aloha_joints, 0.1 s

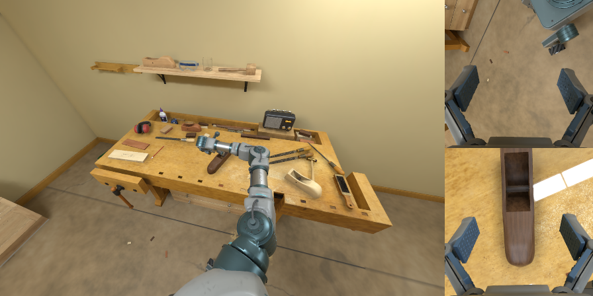R joints 69 71 -75 85 -132 93 104, 468 -639 1056, 0 -60 -80, -100 0 0, 96. L joints -50 -5 27 128 53 -82 22, 104 236 813, 24 -52 -82, -73 46 -51, 94. Torso joints 487. Base. Head -55 45. Camera 31 -71 1793, 40 -58 -70, -82 -57 0
[-0.868, -0.092, 0.471, 2.229, 0.925, -1.438, 0.389, 0.98, 1.197, 1.242, -1.309, 1.478, -2.305, 1.615, 1.822, 1.00, 0.487, 0.000, 0.000, 0.000, -0.966, 0.780]

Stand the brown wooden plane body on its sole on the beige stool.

[-0.868, -0.092, 0.471, 2.230, 0.924, -1.439, 0.390, 0.98, 1.167, 1.229, -1.317, 1.441, -2.313, 1.570, 1.826, 1.00, 0.487, 0.000, 0.000, 0.000, -0.964, 0.779]
